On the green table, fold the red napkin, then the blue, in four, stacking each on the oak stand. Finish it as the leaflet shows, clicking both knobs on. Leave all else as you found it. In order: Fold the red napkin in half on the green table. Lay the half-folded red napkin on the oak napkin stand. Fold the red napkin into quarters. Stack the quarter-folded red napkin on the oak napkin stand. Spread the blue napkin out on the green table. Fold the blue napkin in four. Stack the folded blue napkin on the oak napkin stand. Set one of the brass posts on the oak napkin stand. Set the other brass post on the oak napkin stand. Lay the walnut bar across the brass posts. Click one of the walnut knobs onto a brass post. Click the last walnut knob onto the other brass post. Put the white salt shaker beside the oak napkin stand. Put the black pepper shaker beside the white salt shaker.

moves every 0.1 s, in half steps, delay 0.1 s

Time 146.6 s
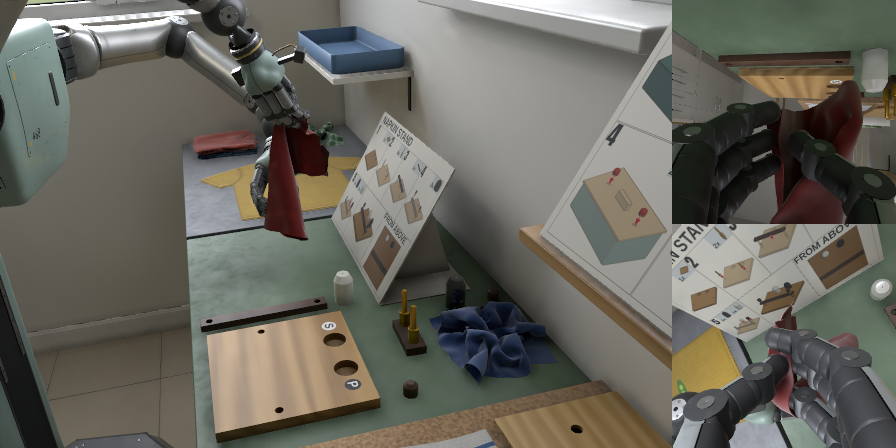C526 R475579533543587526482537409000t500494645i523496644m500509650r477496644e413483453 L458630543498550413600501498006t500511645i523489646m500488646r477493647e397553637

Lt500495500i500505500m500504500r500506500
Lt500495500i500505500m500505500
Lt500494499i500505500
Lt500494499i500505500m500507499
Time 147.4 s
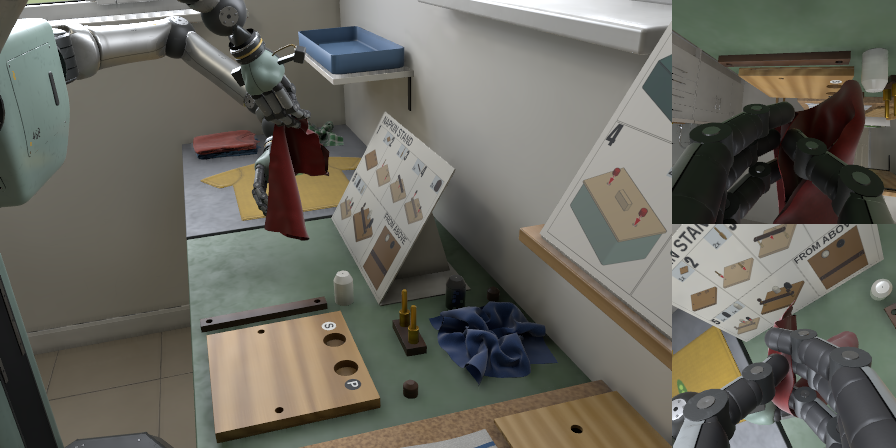C526 R475579533543587526482537409000t500494645i523496644m500509650r477496644e413483453 L458630543498550413600501498000t500507646i523498646m500490648r477502646e397553637

hold
hold
Li500501500
L499498496
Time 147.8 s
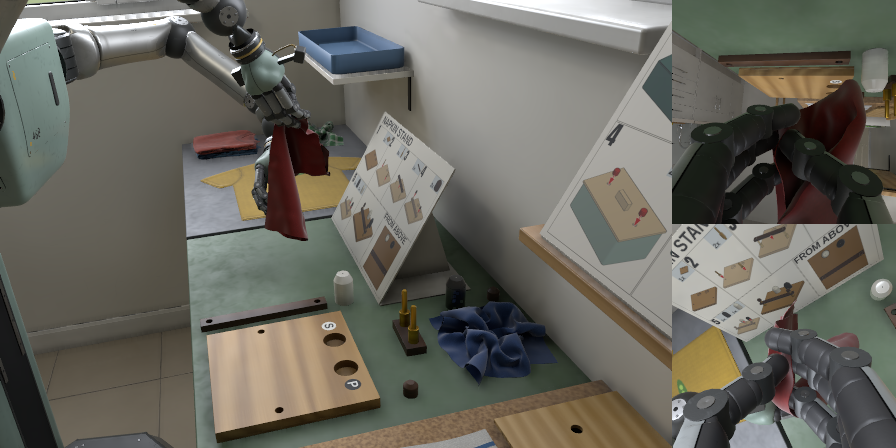C526 R475579533543587526482537409000t500494645i523496644m500509650r477496644e413483453 L458630543498550413600501498000t500505645i523502644m500489648r477505644e397553637

hold
hold
hold
hold
L497498496
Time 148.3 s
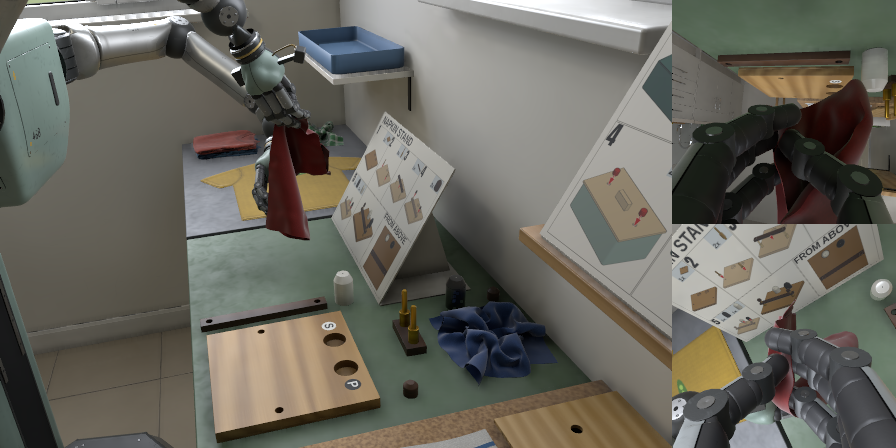C526 R475579533543587526482537409000t500494645i523496644m500509650r477496644e413483453 L458630543498550413600501498000t500505645i523502644m500489648r477505644e397553637

hold
hold
L498498498
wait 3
L497492508504496499500
L494484519508490501500e483476512
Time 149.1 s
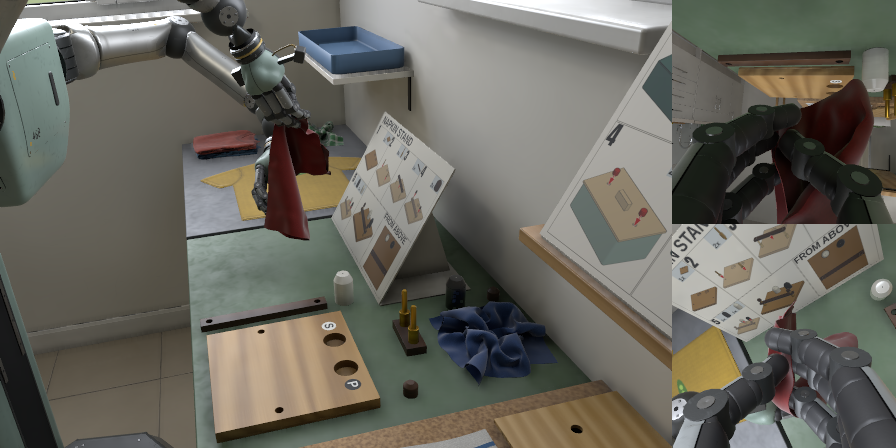C526 R475579533543587526482537409000t500494645i523496644m500509650r477496644e413483453 L458630543498550413600501498000t500505645i523502644m500489648r477505644e397553637

L494476529512486502500e474470516
L493472535517484504500
L493470541519482504500
L494468543521480503500
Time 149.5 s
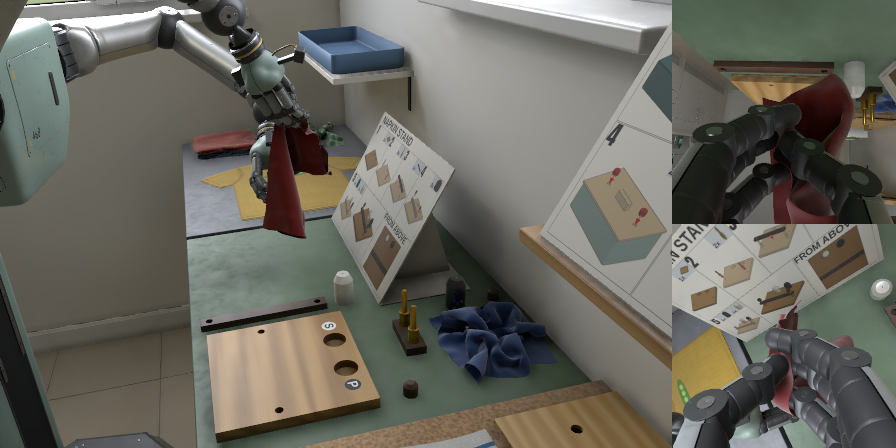C526 R475579533543587526482537409000t500494645i523496644m500509650r477496644e413483453 L457625551506559419600502509000t500505645i523502644m500488648r477505644e390548640

L494466545521480505500
L494466545521480505500
L494466543521480503500
L492466543519480504500
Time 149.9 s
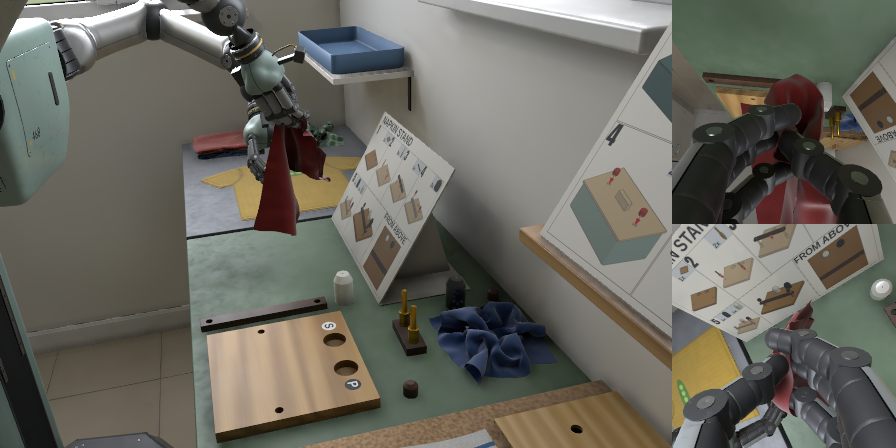C526 R475579533542587526482537409000t500494645i523496644m500509650r477496644e413483453 L457619561516570431597503525000t500505645i523502644m500488648r477505644e381543645

L493468539519482504500
L494474533517484504500
L495480525513488504500
L496484519510492503500
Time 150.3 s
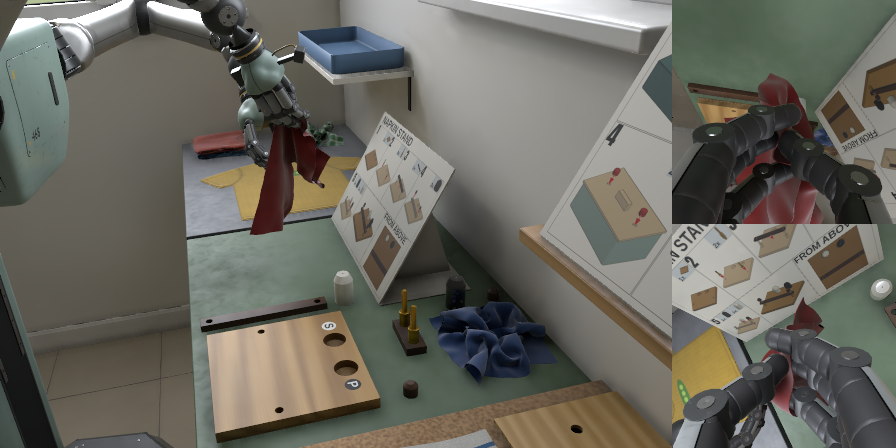C526 R475579533543587526482537409000t500494645i523496644m500509650r477496644e413483453 L456613570523579443593501538000t500504645i523502644m500488648r477505644e375540647

L497490508
L498496500
hold
hold
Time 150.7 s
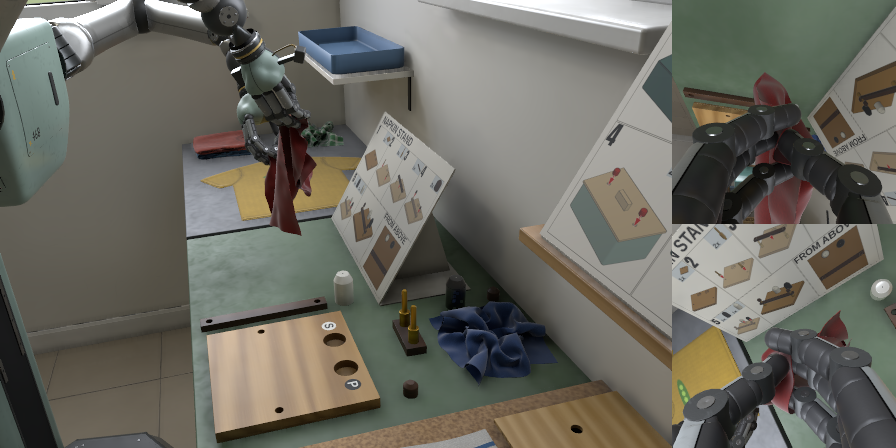C526 R475579533543587526482537409000t500494645i523496644m500509650r477496644e413483453 L456612572523581446592500540000t500504645i523502644m500488648r477505644e373539647

hold
L498500500
L496502503
L495504505
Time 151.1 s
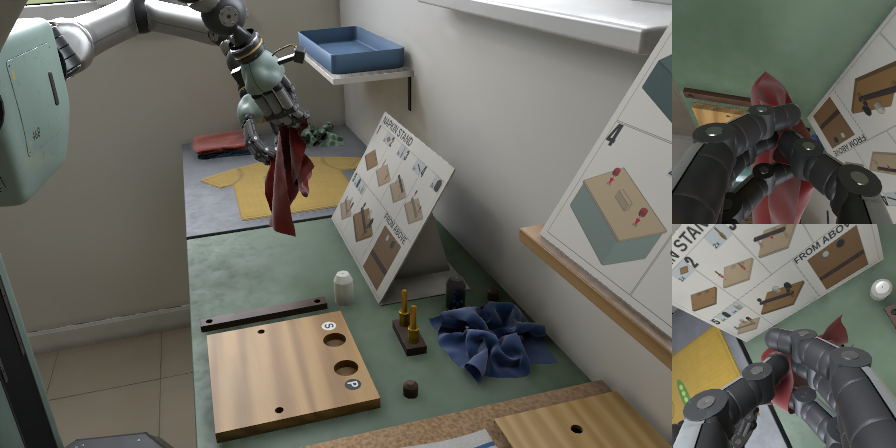C526 R475579533543587526482537409000t500494645i523496644m500509650r477496644e413483453 L456612573523581446592500540000t500504645i523502644m500488648r477505644e374539647

L493504505
L493504505
L493504505
L495504505
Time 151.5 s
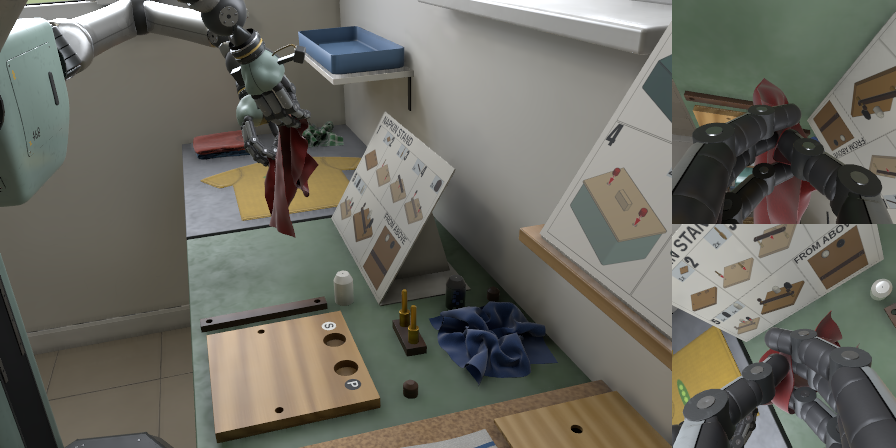C526 R475579533543587526482537409000t500494645i523496644m500509650r477496644e413483453 L455613574523581446592500540000t500504645i523502644m500488648r477505644e372540648

L495506505
L495506507
L495504507
L493504505
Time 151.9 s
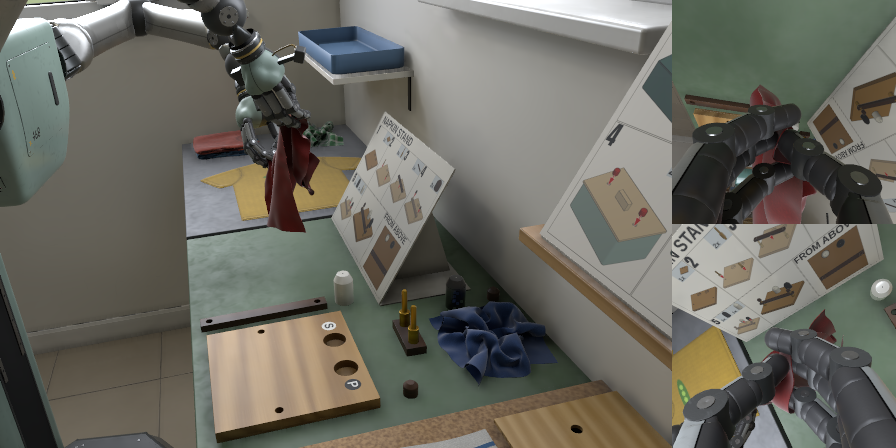C526 R475579533543587526482537409000t500494645i523496644m500509650r477496644e413483453 L454615576523581446592500540000t500504645i523502644m500488648r477505644e371541648

L493504505
L495504505
L495504507
L495504507
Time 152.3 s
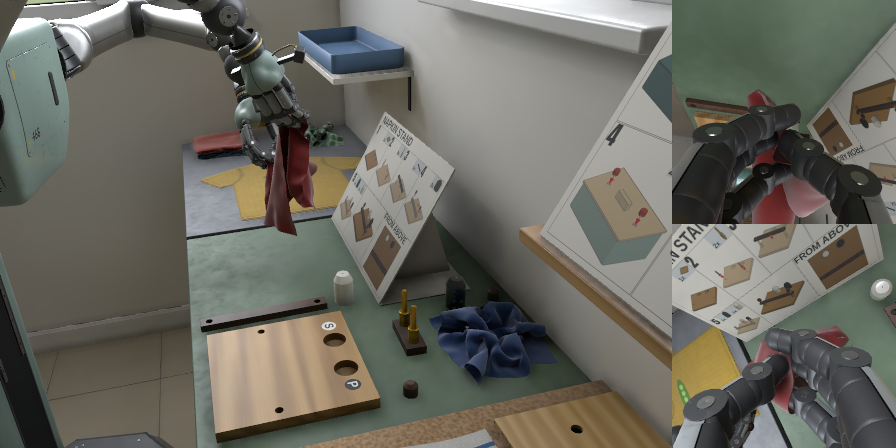C526 R475579533543587526482537409000t500494645i523496644m500509650r477496644e413483453 L453616577523581446592500540000t500504645i523502644m500488648r477505644e370541649

L495504505
L495504505
L493506507
L493506507
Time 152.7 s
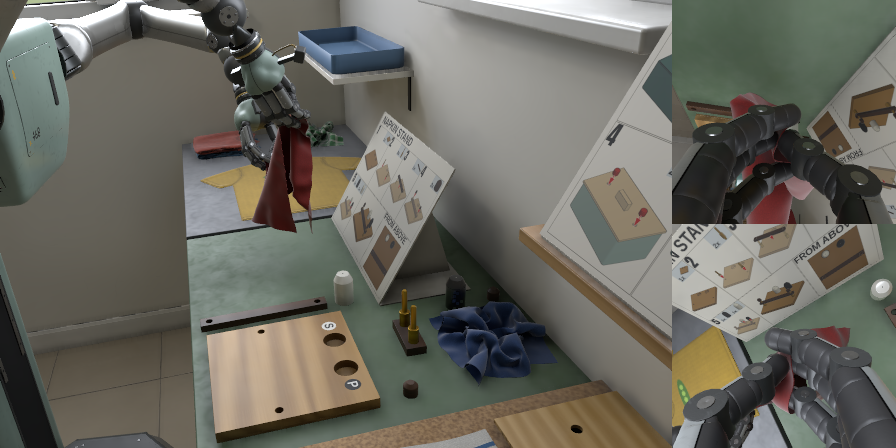C526 R475579533543587526482537409000t500494645i523496644m500509650r477496644e413483453 L452617579523581446592500540000t500504645i523502644m500488648r477505644e368542649

L495504505
L495504505
L495504505
L495504505
